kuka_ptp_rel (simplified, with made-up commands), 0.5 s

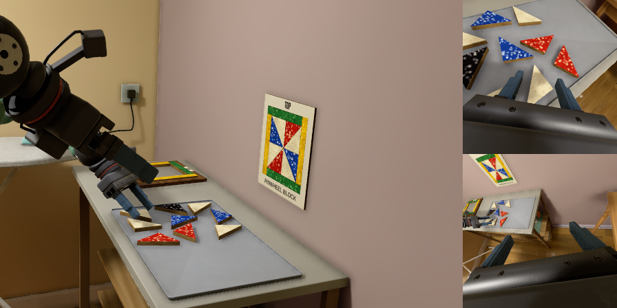R joints -6 76 65 124 -75 93 17, 466 -569 372, 74 32 -60, 31 -94 -12, 110. L joints 104 50 -103 131 -121 45 51, 681 43 55, 53 -53 -67, -71 -71 0, 63. Torso joints 467. Base. Camera 310 -1188 540, 44 87 -24, 90 -44 7

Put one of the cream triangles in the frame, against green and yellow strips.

L: PTP_REL {A1 -0.96, A2 -0.94, A3 0.41, A4 0.49, A5 -1.94, A6 1.14, A7 2.23}
